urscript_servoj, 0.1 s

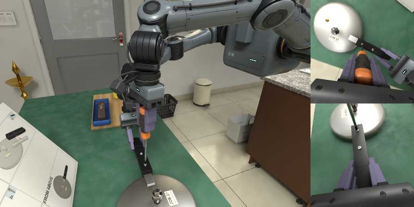R joints 80 -8 -95 26 -47 32 -130, 665 131 54, 8 70 -71, 99 -11 0, 33. L joints 116 8 -140 49 -69 47 -40, 670 229 208, 5 0 -100, 18 -98 1, 30. Torso joints 393. Base. Camera 827 649 499, -36 -81 -45, -91 41 0
servoj([1.4048, -0.1319, -1.6568, 0.4584, -0.8254, 0.5534, -2.2734]) # right
rq_move(167) # right
servoj([2.0246, 0.1463, -2.4494, 0.8549, -1.1972, 0.8268, -0.7038]) # left
rq_move(175) # left
set_torso([0.393])
set_base([0.000, 0.000, 0.0000])

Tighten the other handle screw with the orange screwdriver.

servoj([1.4061, -0.1321, -1.6561, 0.4579, -0.8251, 0.5543, -2.2723]) # right
rq_move(253) # right
servoj([2.0242, 0.1560, -2.4346, 0.8642, -1.1934, 0.8113, -1.1786]) # left
rq_move(255) # left
